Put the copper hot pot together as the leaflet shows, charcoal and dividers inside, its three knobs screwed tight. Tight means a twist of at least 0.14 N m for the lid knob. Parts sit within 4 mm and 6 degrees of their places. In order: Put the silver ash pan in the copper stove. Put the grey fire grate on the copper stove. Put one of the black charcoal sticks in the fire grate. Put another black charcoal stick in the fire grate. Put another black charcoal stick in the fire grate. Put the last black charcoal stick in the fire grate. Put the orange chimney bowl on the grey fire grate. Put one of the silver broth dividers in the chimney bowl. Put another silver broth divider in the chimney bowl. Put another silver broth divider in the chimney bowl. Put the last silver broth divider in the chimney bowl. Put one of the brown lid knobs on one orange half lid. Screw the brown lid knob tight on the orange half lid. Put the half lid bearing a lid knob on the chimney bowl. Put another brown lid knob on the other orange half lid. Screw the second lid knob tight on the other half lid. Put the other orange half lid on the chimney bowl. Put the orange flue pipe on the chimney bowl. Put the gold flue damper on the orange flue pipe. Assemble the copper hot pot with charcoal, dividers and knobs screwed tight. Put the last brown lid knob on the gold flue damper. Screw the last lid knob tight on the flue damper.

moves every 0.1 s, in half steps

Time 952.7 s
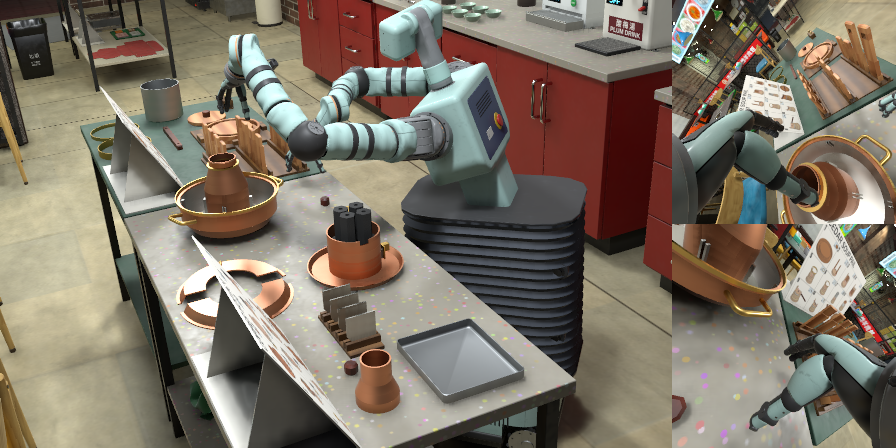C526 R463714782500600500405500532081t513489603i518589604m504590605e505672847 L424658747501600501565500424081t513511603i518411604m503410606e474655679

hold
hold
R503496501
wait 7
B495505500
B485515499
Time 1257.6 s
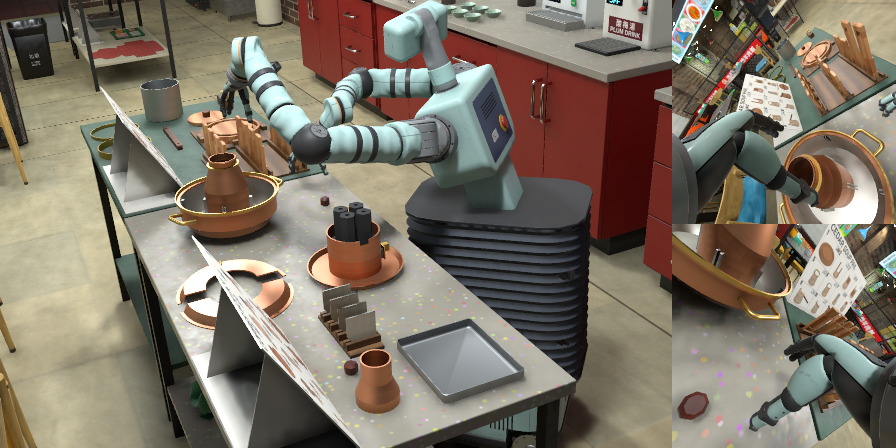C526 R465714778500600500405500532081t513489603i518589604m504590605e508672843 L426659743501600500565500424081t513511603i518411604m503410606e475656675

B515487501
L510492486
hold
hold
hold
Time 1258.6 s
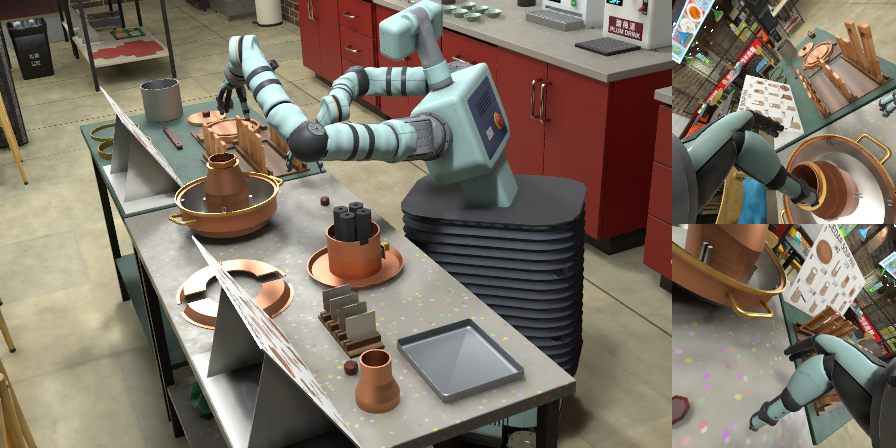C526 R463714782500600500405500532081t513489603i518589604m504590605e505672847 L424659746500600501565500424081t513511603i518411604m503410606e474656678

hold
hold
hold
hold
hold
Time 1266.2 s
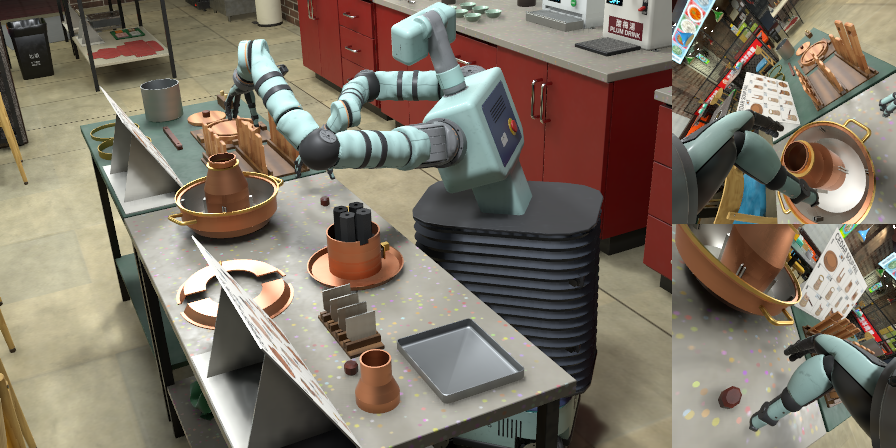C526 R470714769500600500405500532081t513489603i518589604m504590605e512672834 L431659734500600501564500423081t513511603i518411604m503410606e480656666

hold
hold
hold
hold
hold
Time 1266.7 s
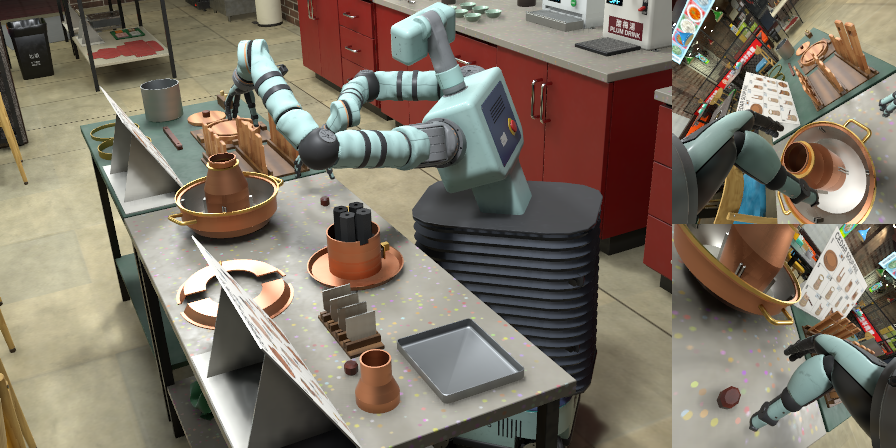C526 R470714769500600500405500532081t513489603i518589604m504590605e512672834 L431659734500600501564500423081t513511603i518411604m503410606e480656666

B501499500
B509492501
B519482501
B525477502
B524479501
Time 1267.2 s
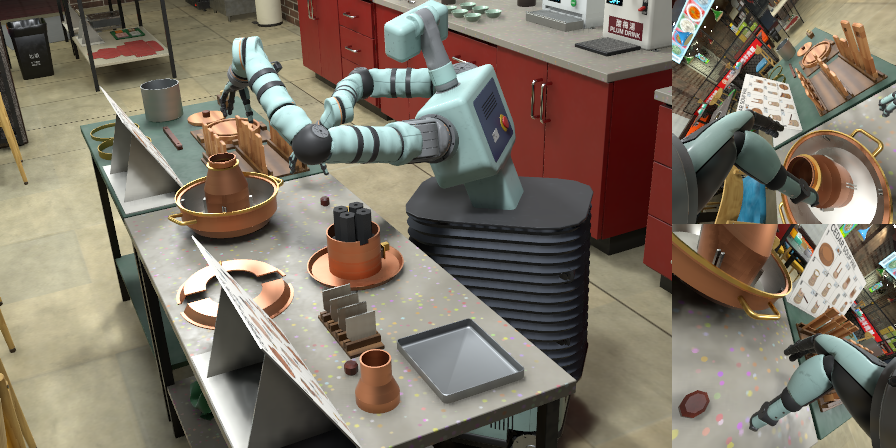C526 R464714780500600499405500532081t513489603i518589604m504590605e508673843 L425659745501600500565500424081t513511603i518411604m503410606e476656675

B515487501
hold
hold
hold
hold
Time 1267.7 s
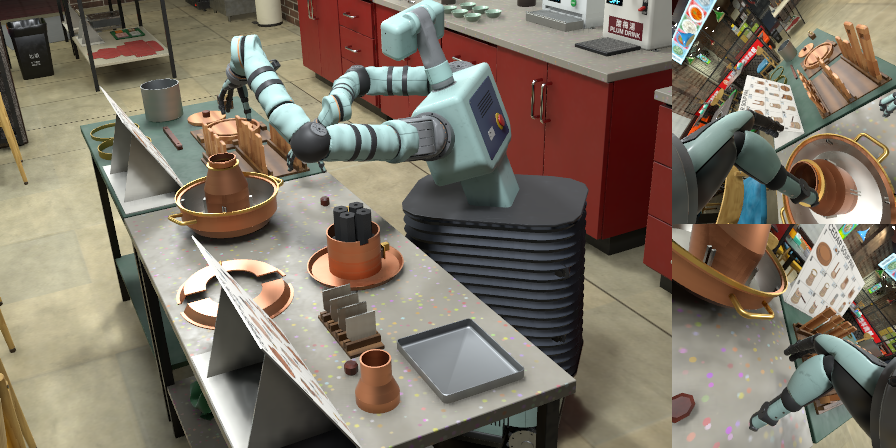C526 R464713781500600500405500532081t513489603i518589604m504590605e505672847 L425659745500600501565501424081t513511603i518411604m503410606e474655678

hold
hold
hold
hold
hold
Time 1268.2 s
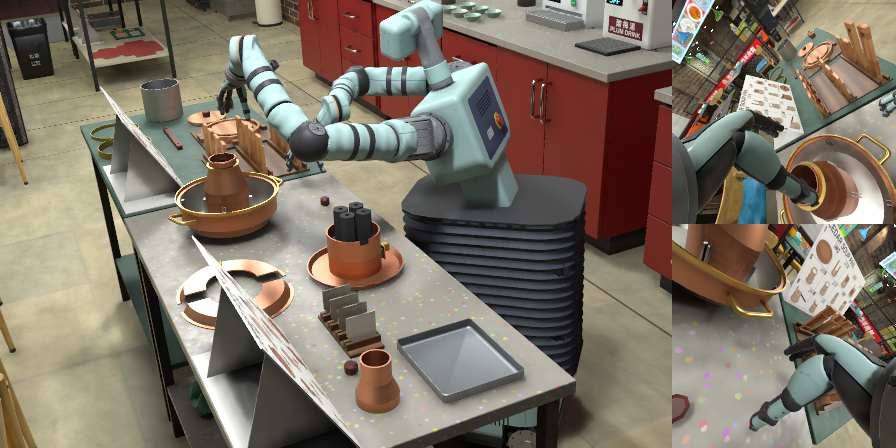C526 R463714782500600500405500532081t513489603i518589604m504590605e505672847 L425659746500600501565500424081t513511603i518411604m503410606e474656679

hold
hold
hold
hold
hold
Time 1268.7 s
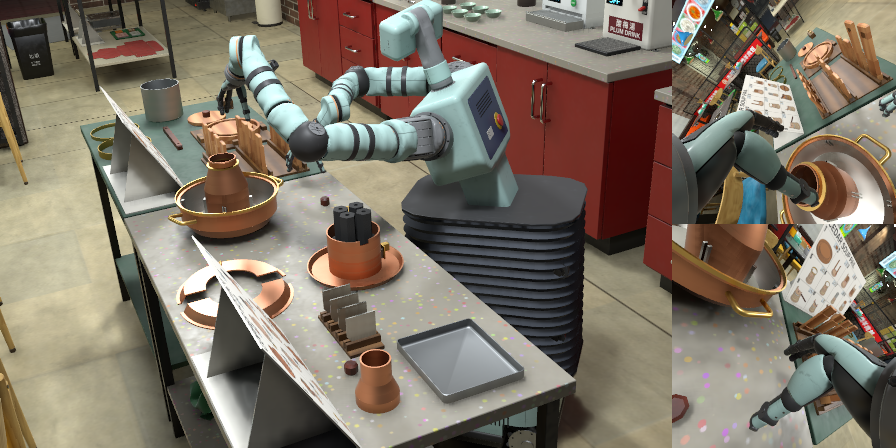C526 R463714782500600500405500532081t513489603i518589604m504590605e505672847 L424659747501600501565500424081t513511603i518411604m503410606e474656679

hold
hold
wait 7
B497503500
B489511499
B479520498
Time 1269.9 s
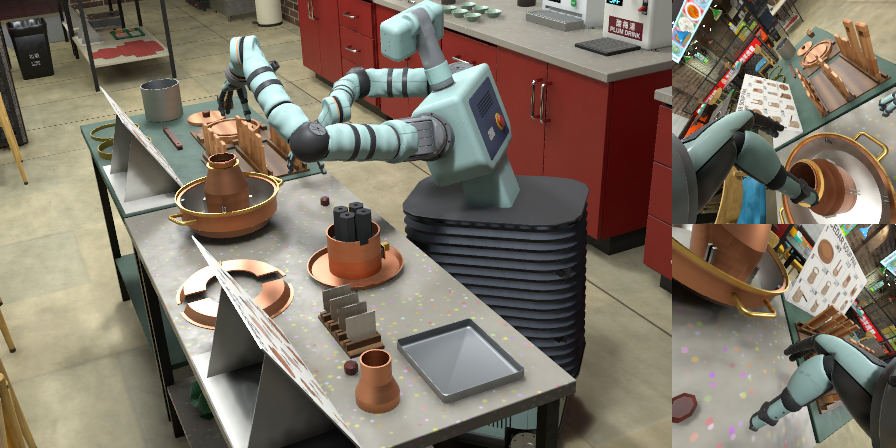C526 R465714779500600499405501532081t513489603i518589604m504590605e507672844 L426659744501600500565499424081t513511603i518411604m503410606e475656676

B475524497
B480520498
B490510499
hold
hold
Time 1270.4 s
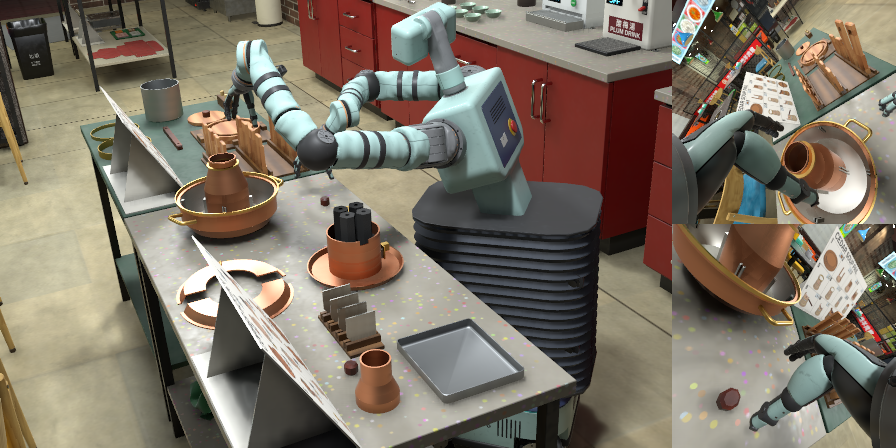C526 R469714770500600500405500533081t513489603i518589604m504590605e512673835 L430659735501600500564500423081t513511603i518411604m503410606e479656667

hold
hold
hold
hold
hold
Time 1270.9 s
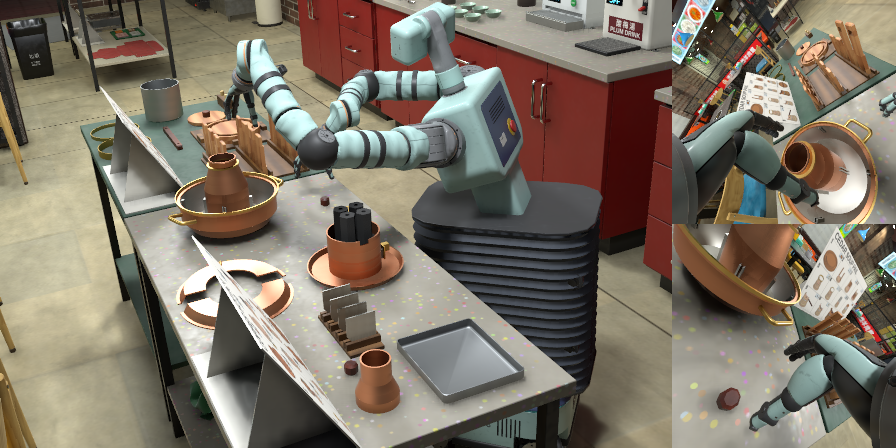C526 R469714770500600500405500533081t513489603i518589604m504590605e512672834 L430659734500600501564500423081t513511603i518411604m503410606e479656666

hold
hold
hold
hold
hold
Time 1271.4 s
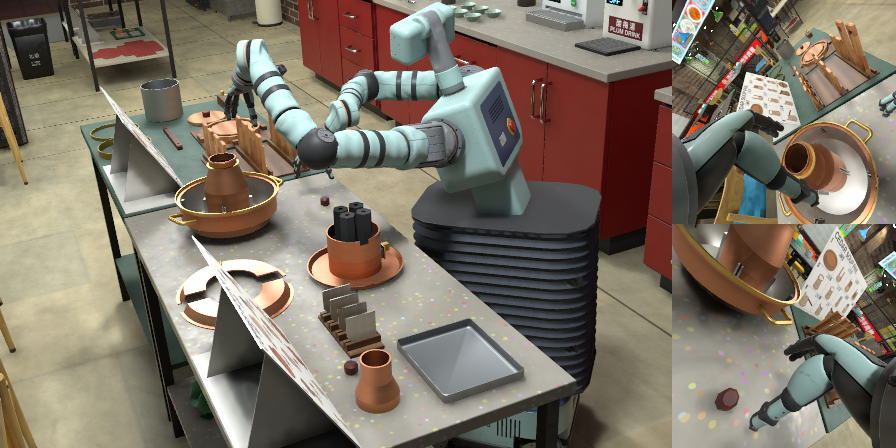C526 R469714770500600500405500533081t513489603i518589604m504590605e512672834 L430659735500600501564500423081t513511603i518411604m503410606e479656666

B501499500
B507492500
B516481501
B522474502
B522475501
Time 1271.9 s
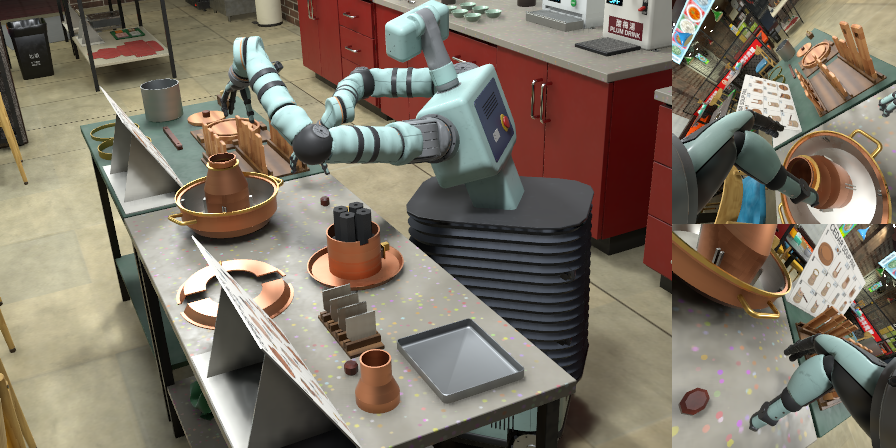C526 R466714778500600500405500532081t513489603i518589604m504590605e509672844 L427659743501600501564500424081t513511603i518411604m503410606e476656676

B515484500
hold
hold
hold
hold
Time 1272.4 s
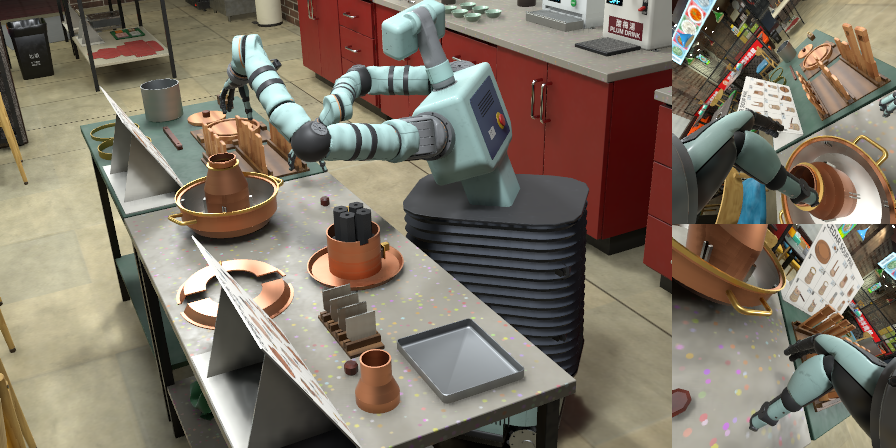C526 R465714782500600500405500532081t513489603i518589604m504590605e507672848 L426659747500600501565501424081t513511603i518411604m503410606e475655680

hold
hold
hold
hold
L504496499
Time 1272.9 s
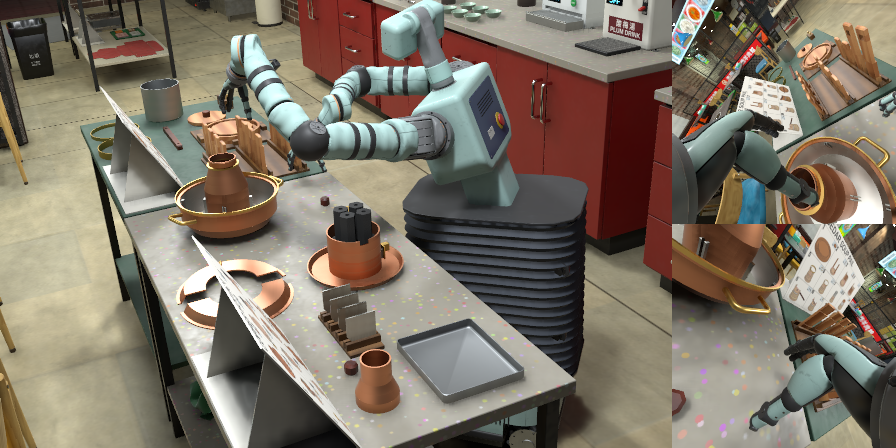C526 R464714783500600500405500532081t513489603i518589604m504590605e507672848 L425659748500600501564500424081t513511603i518411604m503410606e475656680

R502498503
hold
hold
hold
hold
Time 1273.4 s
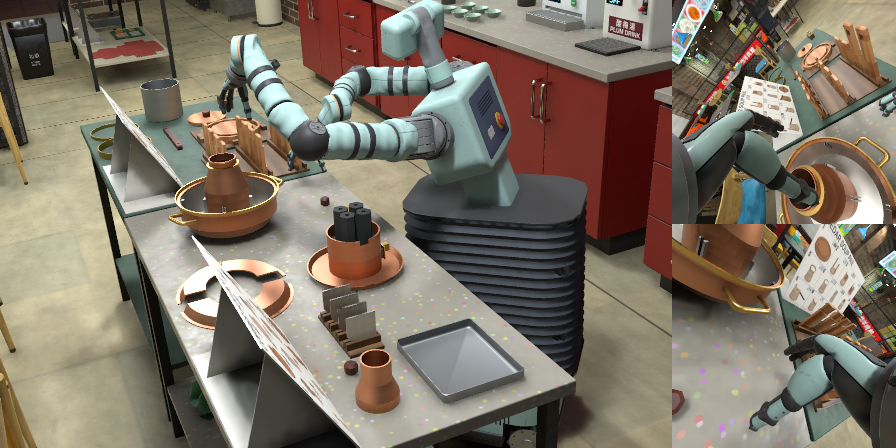C526 R464714784500600500405500532081t513489603i518589604m504590605e507672848 L425659748501600501564500424081t513511603i518411604m503410606e474656680

hold
hold
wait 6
B494506500
B484516500
B477524499
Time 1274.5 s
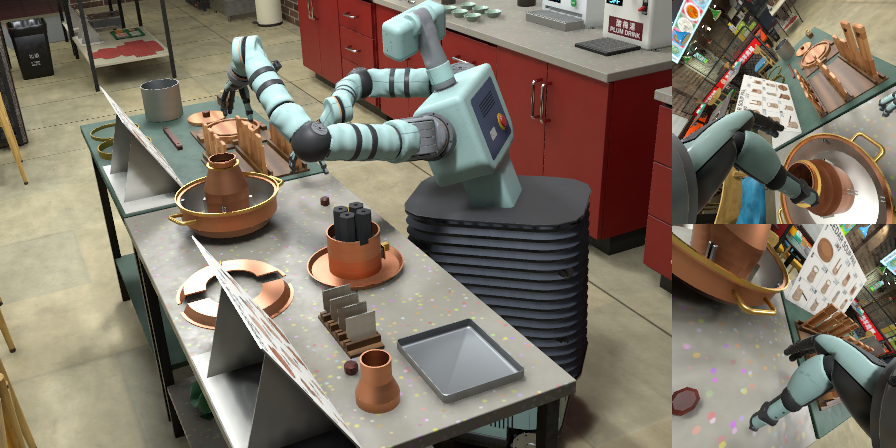C526 R466714779500600499405501532081t513489603i518589604m504590605e508672844 L427659744501600500564499423081t513511603i518411604m503410606e476656676

B476526499
B480521500
hold
hold
hold
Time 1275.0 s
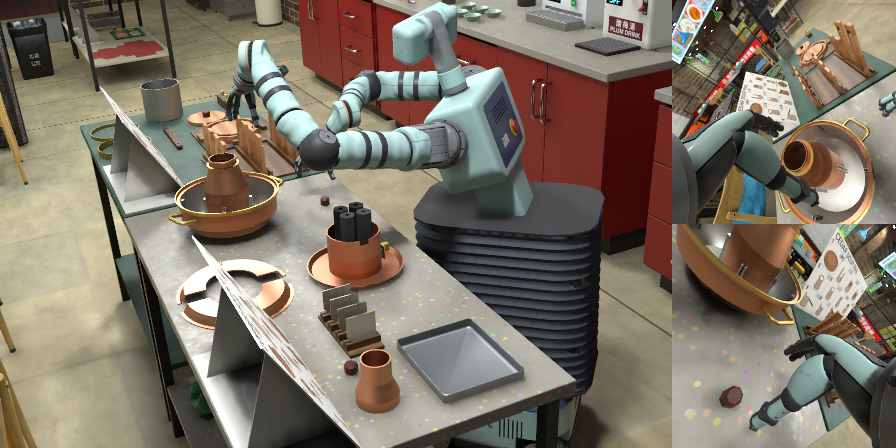C526 R470714770500600500405500533081t513489603i518589604m504590605e513673834 L431660735501600500564500423081t513511603i518411604m503410606e480656666

hold
hold
hold
hold
hold
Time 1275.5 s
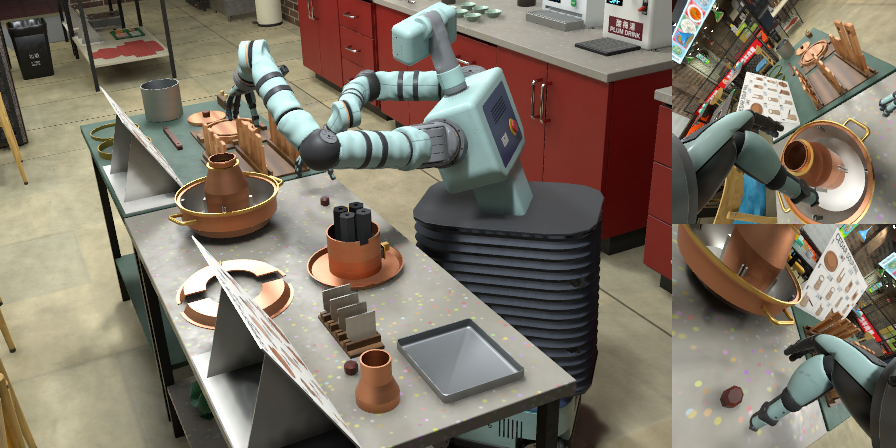C526 R470714769500600500405500532081t513489603i518589604m504590605e513672834 L431659733500600501564500423081t513511603i518411604m503410606e480656665

hold
hold
hold
hold
hold
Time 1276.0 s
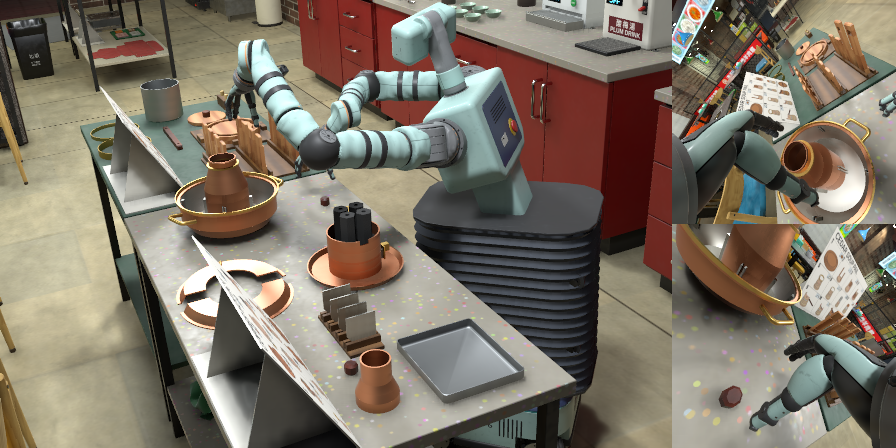C526 R470714769500600500405500532081t513489603i518589604m504590605e513672834 L431659734501600501564500423081t513511603i518411604m503410606e480656666

hold
hold
B502498500
B510491501
B520481501
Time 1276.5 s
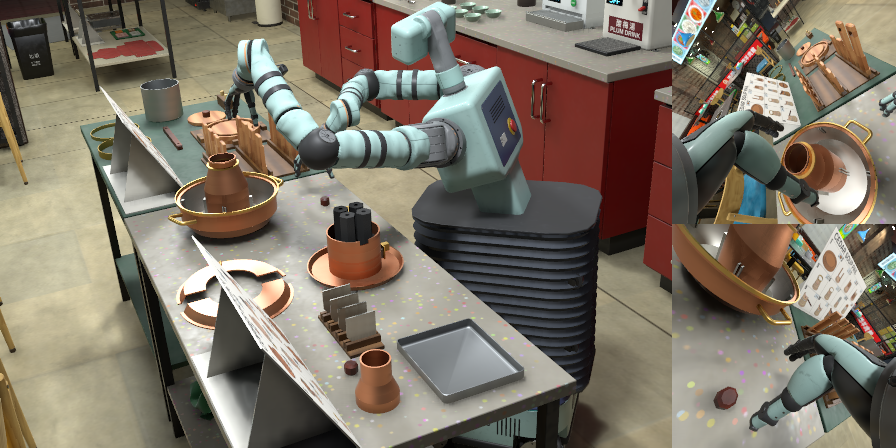C526 R469713771500600501405500532081t513489603i518589604m504590605e511672836 L430659736500600501565501424081t513511603i518411604m503410606e479656668

B525475501
B523477501
B515485501
hold
hold
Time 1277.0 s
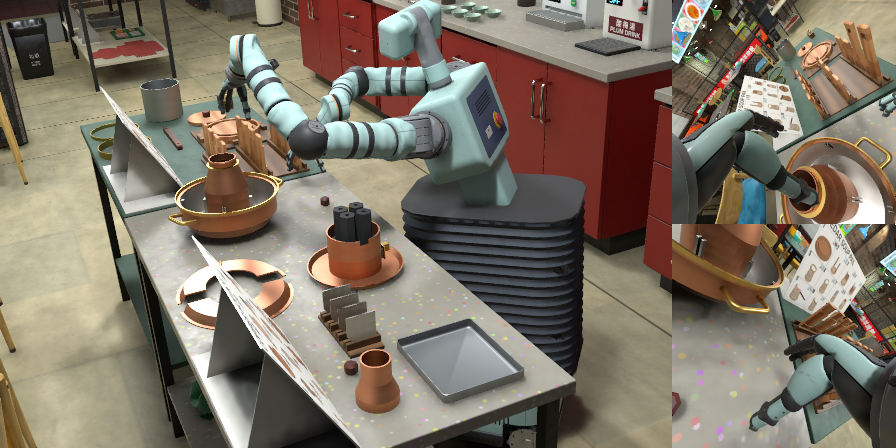C526 R464714783500600500405500532081t513489603i518589604m504590605e506672848 L425659748500600500565500424081t513511603i518411604m503410606e475656679

hold
hold
hold
hold
hold
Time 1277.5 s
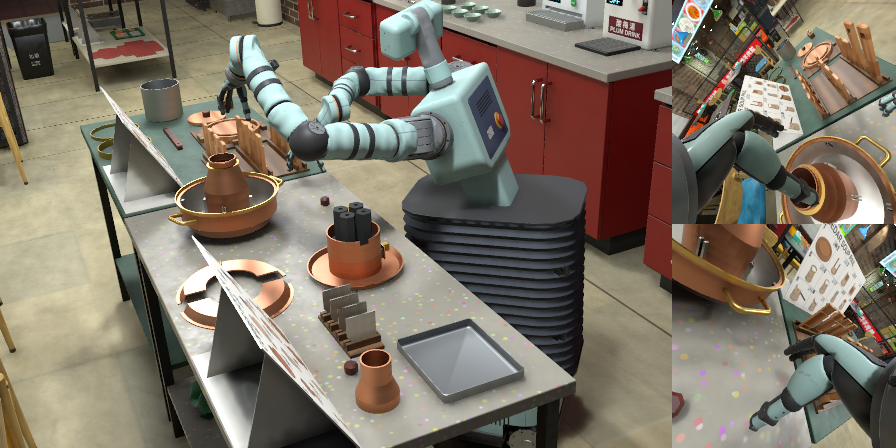C526 R464714783500600500405500532081t513489603i518589604m504590605e506672848 L425659748501600500565500424081t513511603i518411604m503410606e474656680

hold
hold
hold
hold
hold
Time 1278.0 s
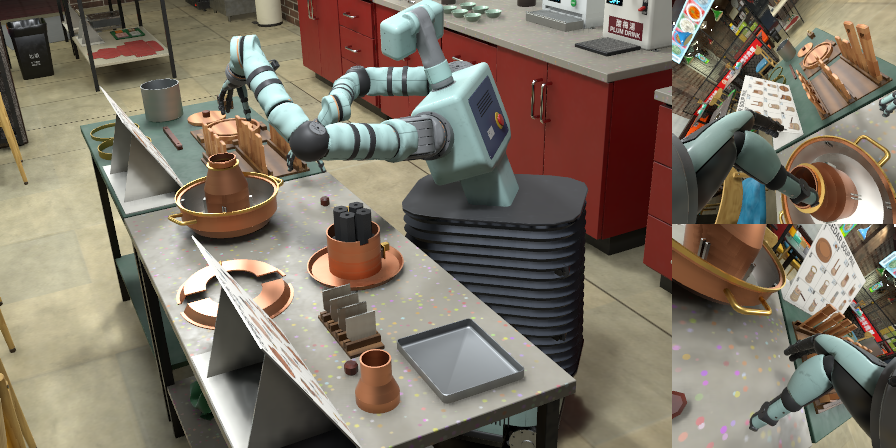C526 R464714783500600500405500532081t513489603i518589604m504590605e506672848 L425659748501600500565500424081t513511603i518411604m503410606e474656679

hold
hold
hold
hold
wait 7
B499501500
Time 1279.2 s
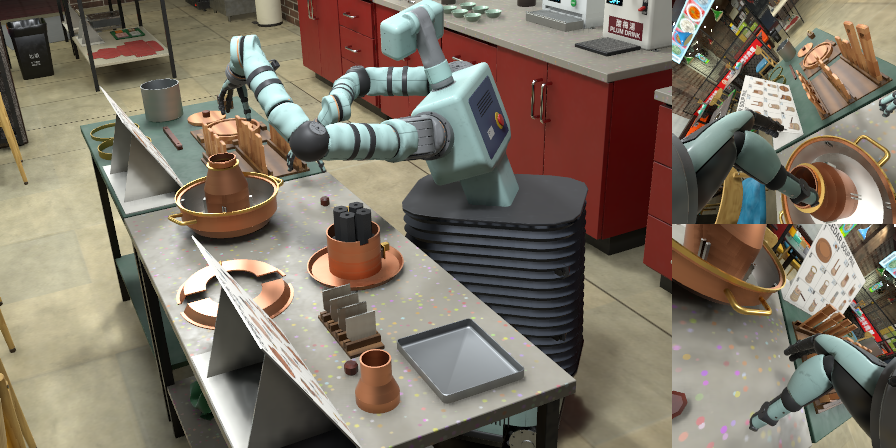C526 R464714783500600500405500532081t513489603i518589604m504590605e506672848 L425659747501600501565500424081t513511603i518411604m503410606e474656679

B494507499
B484517498
B477526497
B476527497
B482520498
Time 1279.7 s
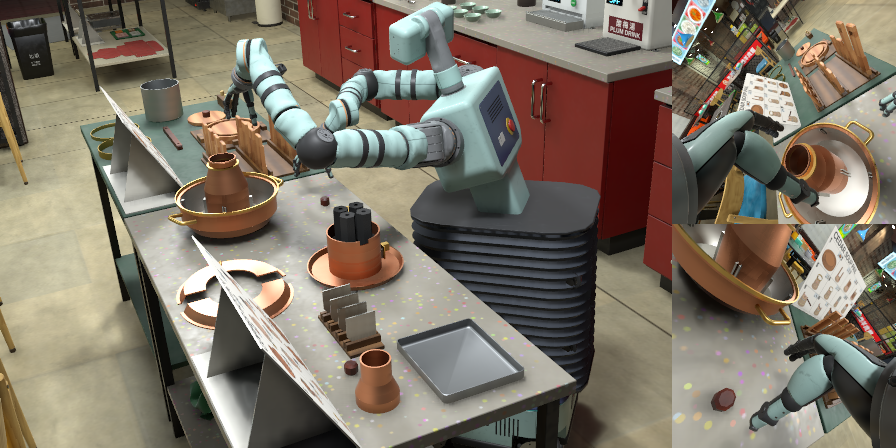C526 R470713769500600501406500533081t513489603i518589604m504590605e511672836 L430659733500600501564501423081t513511603i518411604m503410606e478655667

B492509499
hold
hold
hold
hold
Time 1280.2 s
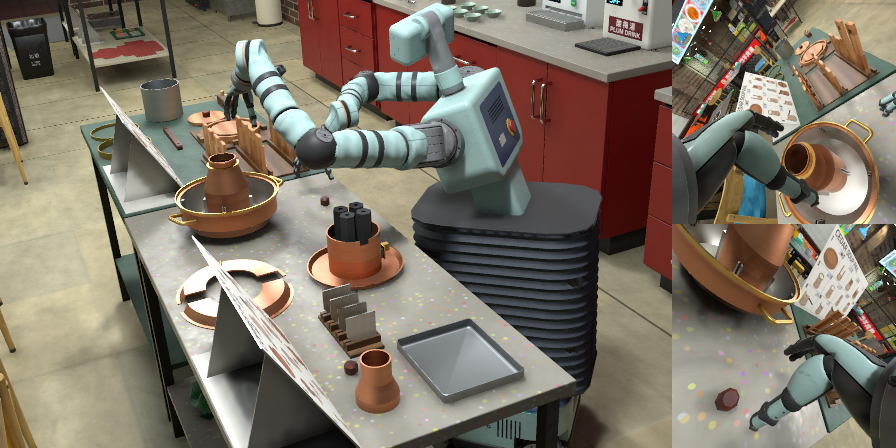C526 R469714769500600500406500533081t513489603i518589604m504590605e512672834 L430659735501600500564500423081t513511603i518411604m503410606e479656666

hold
hold
hold
hold
hold
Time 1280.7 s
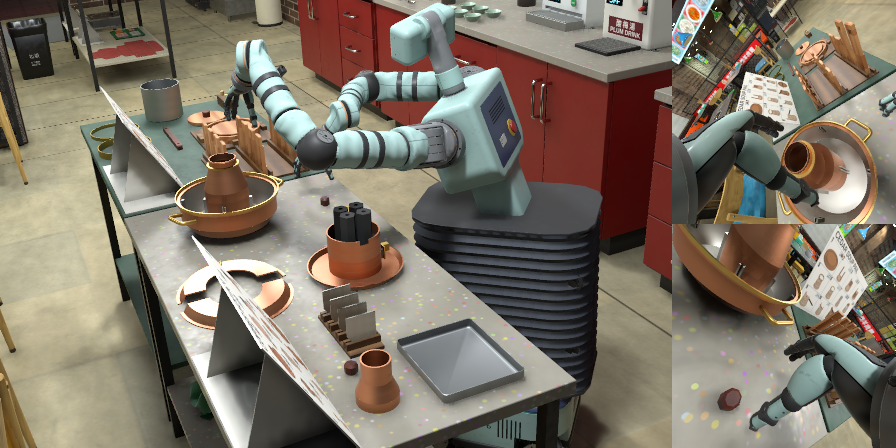C526 R469714769500600500406500533081t513489603i518589604m504590605e512672833 L430659734501600500564500423081t513511603i518411604m503410606e479656665

hold
hold
hold
B502497500
B510489501
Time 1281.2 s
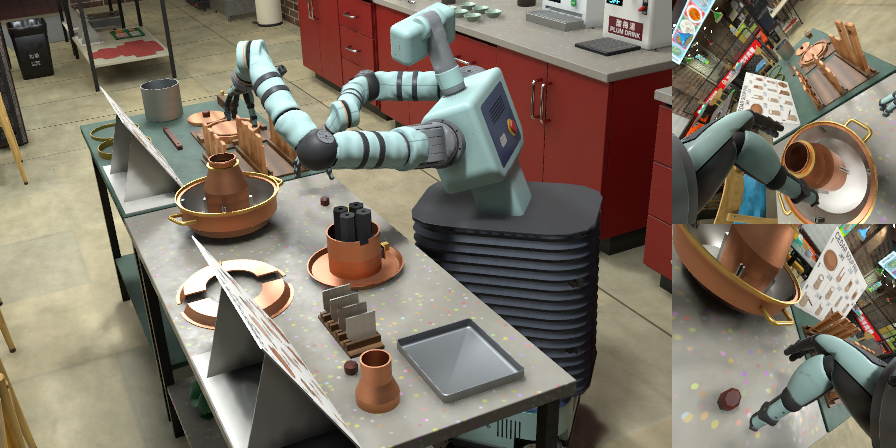C526 R469714770500600500406500533081t513489603i518589604m504590605e512672834 L430659734500600501564500423081t513511603i518411604m503410606e479656666

B520480501
B526474501
B524476501
L503496501 B515485501
hold
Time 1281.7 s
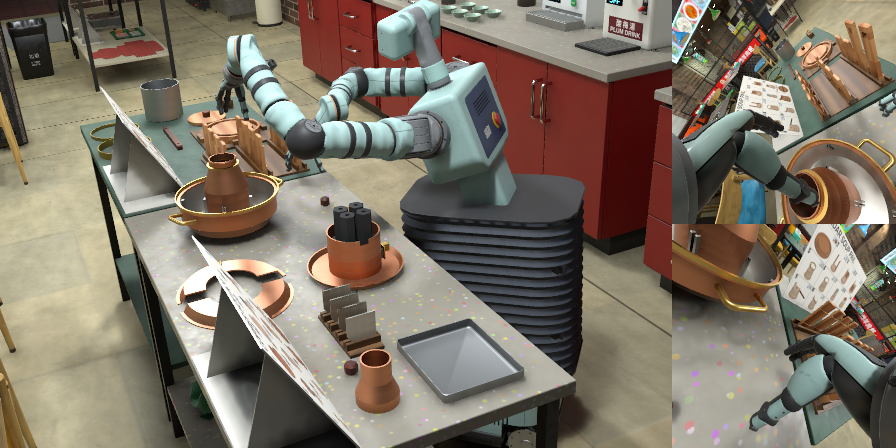C526 R463715785501600499405501533081t513489603i518589604m504590605e506672848 L423660751501600500564499423081t513511603i518411604m503410606e473656680

hold
hold
hold
hold
hold
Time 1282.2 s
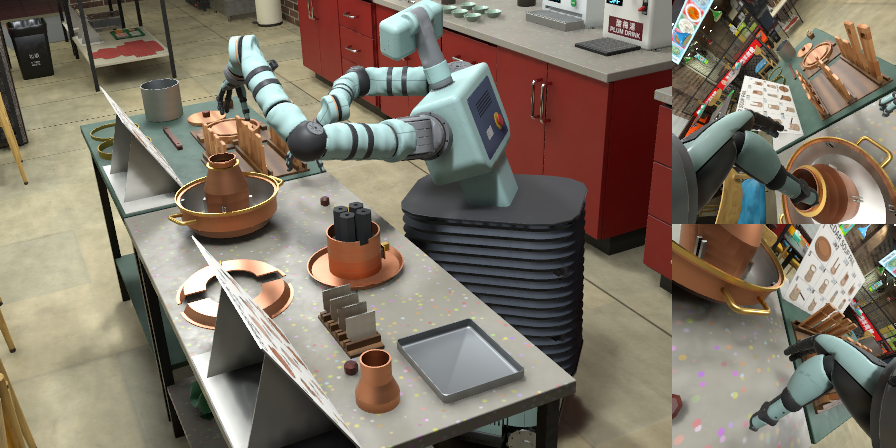C526 R463714784500600500405500533081t513489603i518589604m504590605e506672848 L424659748501600500564500423081t513511603i518411604m503410606e473656680

hold
hold
hold
hold
hold
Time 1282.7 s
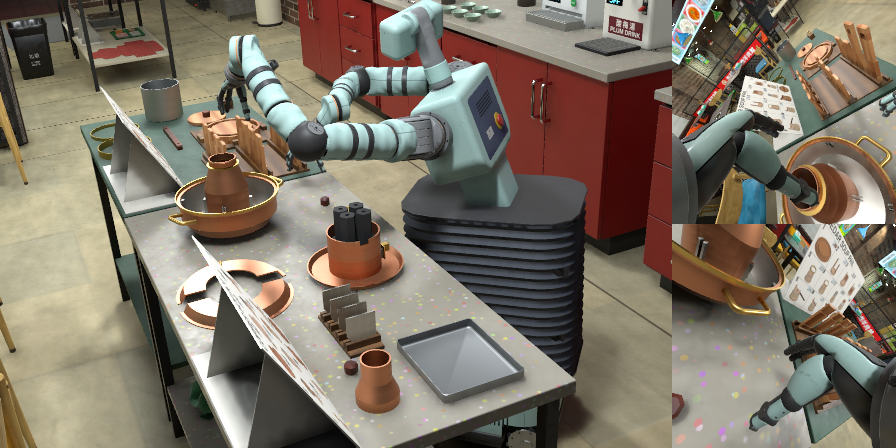C526 R463714783500600500405500532081t513489603i518589604m504590605e506672848 L424659748501600501564500423081t513511603i518411604m503410606e473656680

hold
hold
hold
hold
hold
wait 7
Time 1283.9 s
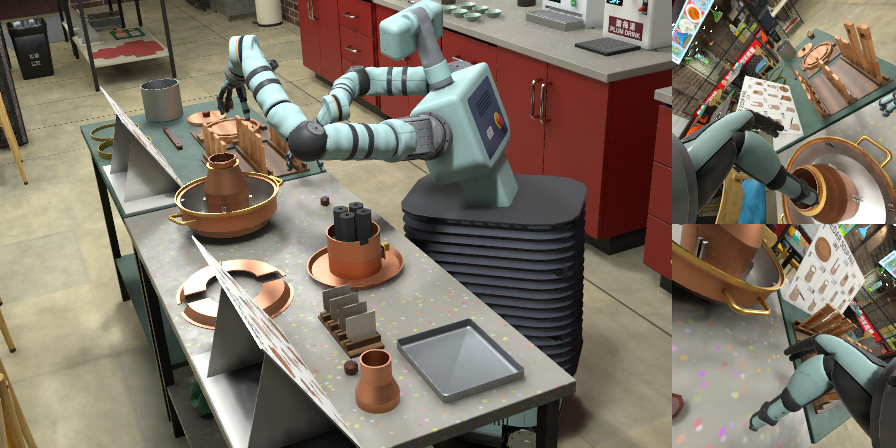C526 R463714783500600500405500533081t513489603i518589604m504590605e506672848 L424659748501600501564500423081t513511603i518411604m503410606e473656680

B497502500
B488509501
B478518502
B473522502
B477519502
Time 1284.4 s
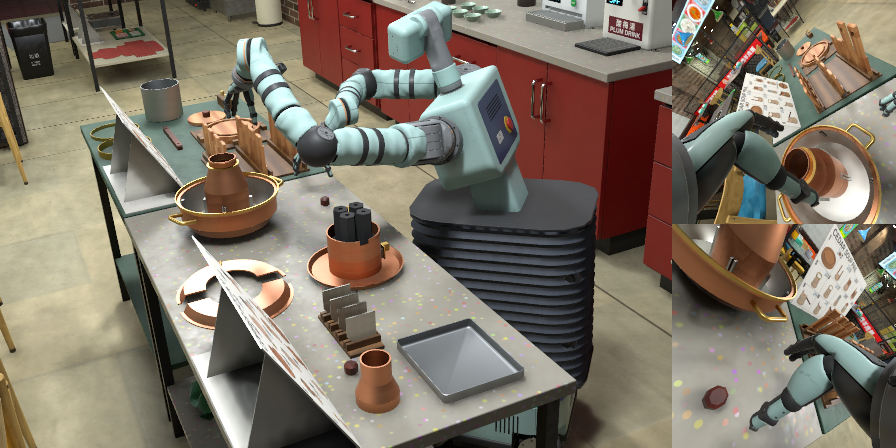C526 R470714771500600500405500532081t513489603i518589604m504590605e511672838 L431659735500600501565501424081t513511603i518411604m503410606e479656670

B487510501
hold
hold
hold
hold
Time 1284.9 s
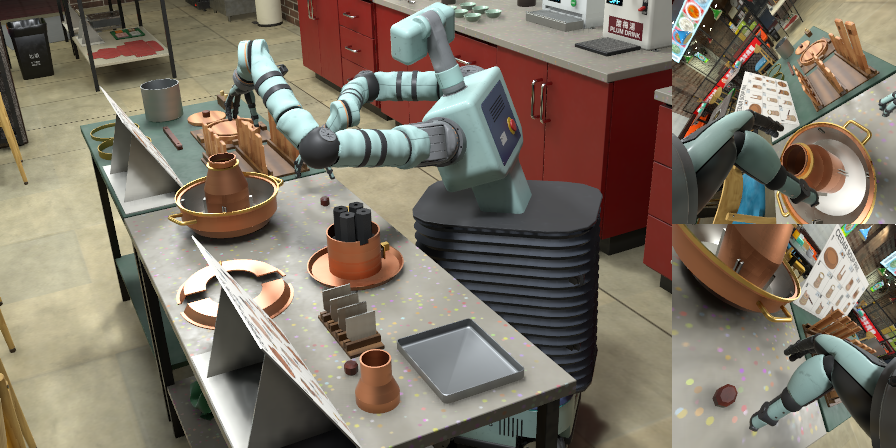C526 R470715771500600499405501532081t513489603i518589604m504590605e513672835 L431660735501600500565500424081t513511603i518411604m503410606e481656667

hold
hold
hold
hold
hold
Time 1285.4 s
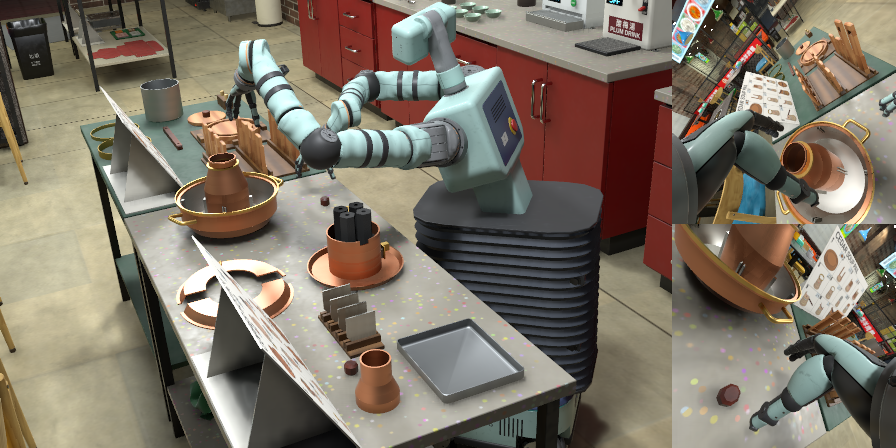C526 R470714770500600500405500532081t513489603i518589604m504590605e513672835 L431659735501600500565500424081t513511603i518411604m503410606e481656666

hold
L504496499
hold
B502498500
B510492499
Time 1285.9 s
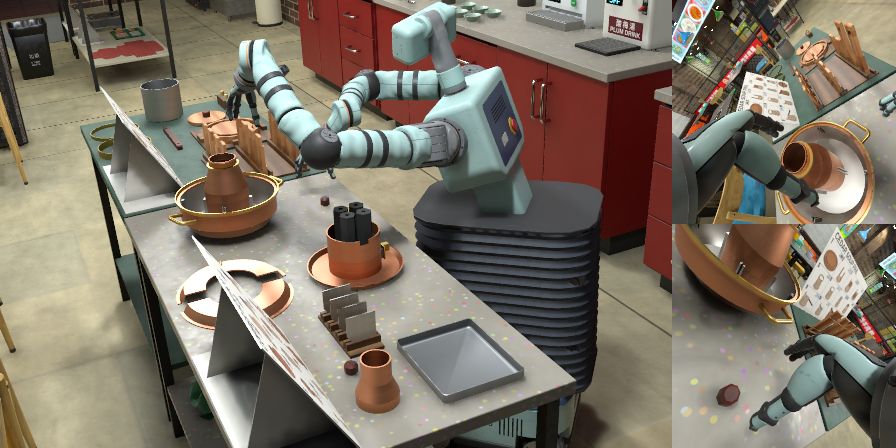C526 R470714770500600500405500532081t513489603i518589604m504590605e512672835 L431659734500600501565500424081t513511603i518411604m503410606e481656667

B521484498
B526479497
B522481498
B512490499
hold
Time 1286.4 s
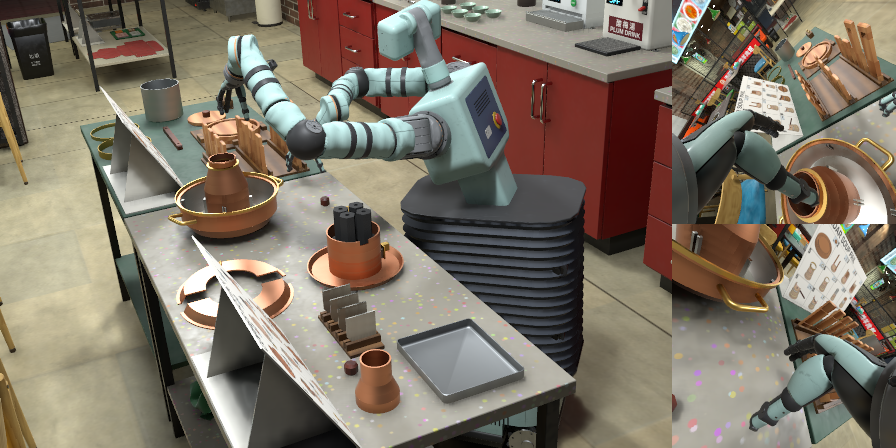C526 R463715785501600499405501533081t513489603i518589604m504590605e507672847 L424660750501600500564499423081t513511603i518411604m503410606e474656679

hold
hold
hold
hold
hold
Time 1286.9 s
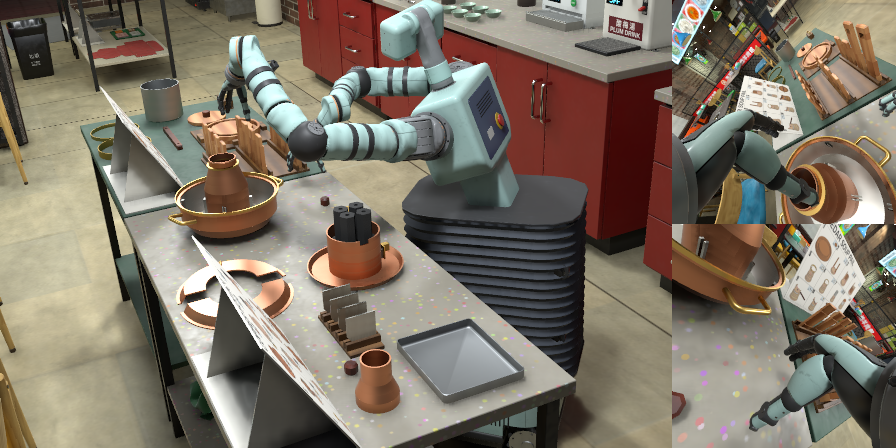C526 R464714783500600500406500533081t513489603i518589604m504590605e507672848 L424660748501600500564500423081t513511603i518411604m503410606e474656679

hold
hold
hold
hold
hold
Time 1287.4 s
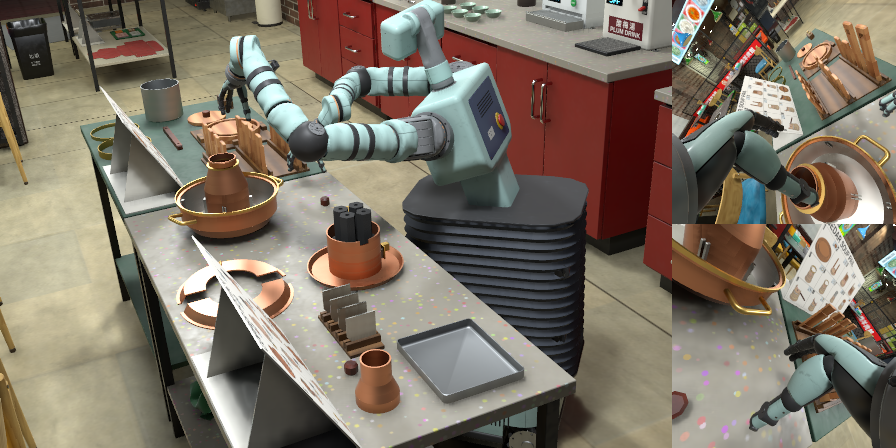C526 R464714783500600500405500533081t513489603i518589604m504590605e507672847 L425659748501600500564500423081t513511603i518411604m503410606e474656679

hold
hold
hold
hold
hold
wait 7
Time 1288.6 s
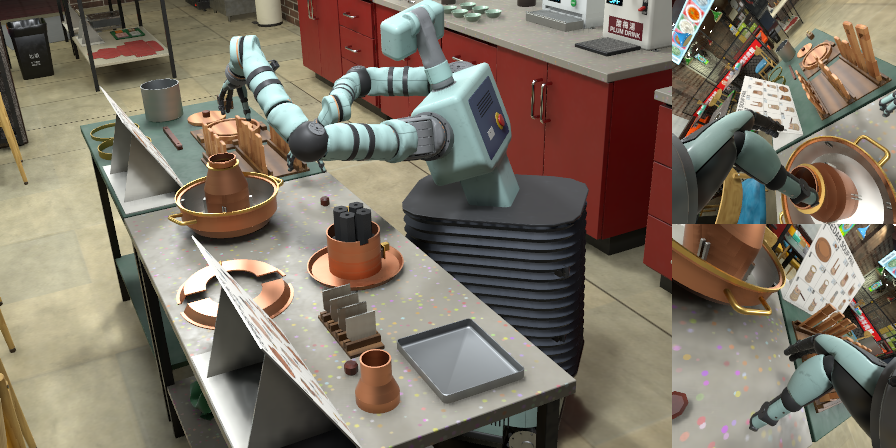C526 R464714783500600500405500533081t513489603i518589604m504590605e507672847 L425659748501600501564500423081t513511603i518411604m503410606e474656679

B499501500
B492509500
B482519501
B476525501
B478524501
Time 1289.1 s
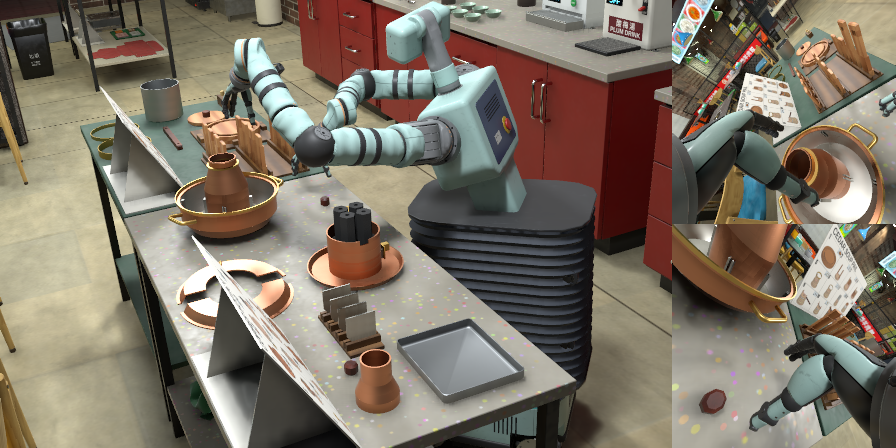C526 R468714771500600500405500532081t513489603i518589604m504590605e510672838 L429659736500600501564500423081t513511603i518411604m503410606e478656669

B486515501
hold
hold
hold
hold
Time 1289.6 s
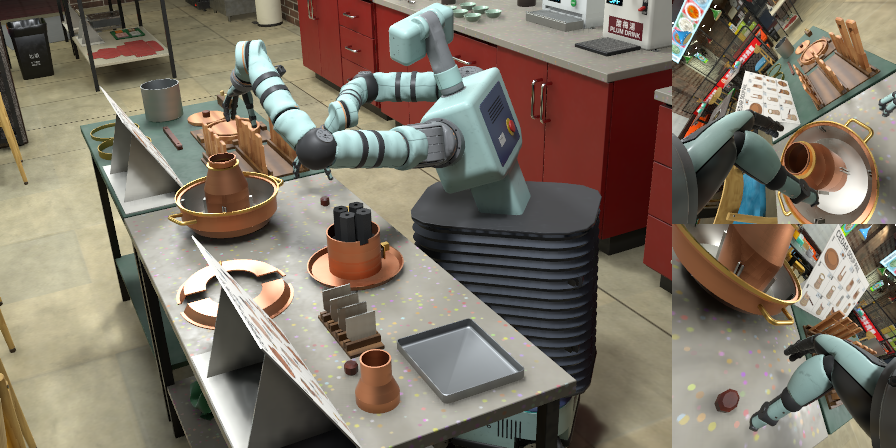C526 R469715770500600499405501532081t513489603i518589604m504590605e512673834 L429660735501600500564500423081t513511603i518411604m503410606e479656665

hold
hold
hold
hold
hold
